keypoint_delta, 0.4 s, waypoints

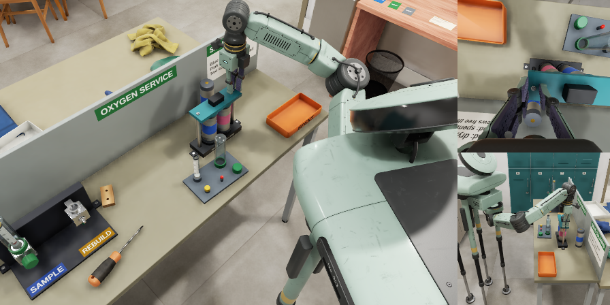R 34 768 900, 0 100 0, -64 0 -77, 19. Base. Camera 961, 2 78 63, 100 -3 0

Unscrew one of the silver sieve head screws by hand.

R500498500513501472486501526 B500500500
